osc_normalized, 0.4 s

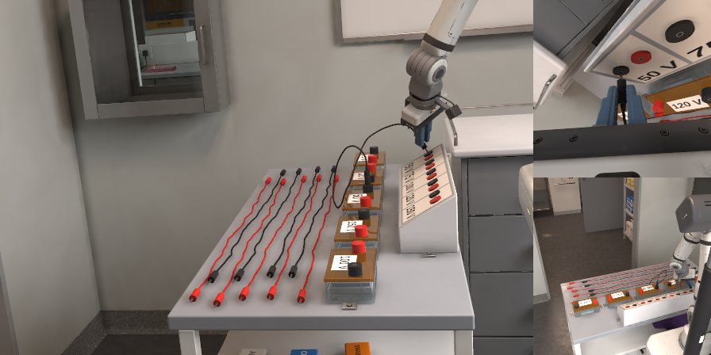R 383 -154 136, 7 -54 -84, 64 67 -38, 11. Camera 351 1624 516, 22 -94 -25, -97 -21 -9

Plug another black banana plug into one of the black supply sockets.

[-0.011, -0.001, -0.011, 0.000, 0.000, 0.000, 1.00]
